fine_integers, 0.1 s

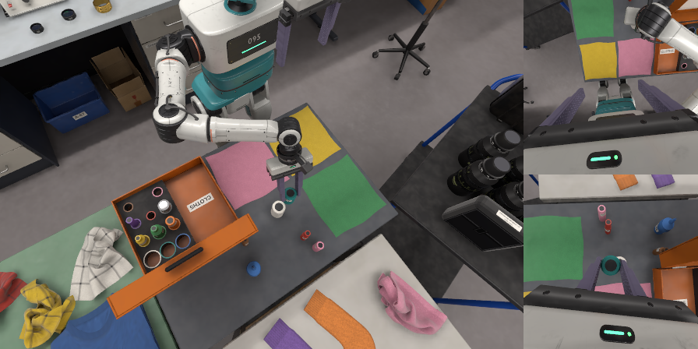R 603 -167 1006, 36 -9 -93, -26 -97 0, 44. L 373 -9 1338, 0 0 -100, 0 -100 0, 128. Base. Camera 758 -439 1849, -29 26 -92, 58 81 5
60349,-16652,100633,30141,-3920,5836,4425,37280,-938,133830,31387,16,3,12800,0,0,0

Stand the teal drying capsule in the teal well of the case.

56021,-19072,100813,30156,-3950,5653,4050,37273,-929,133840,31396,17,20,12800,5,3,-1
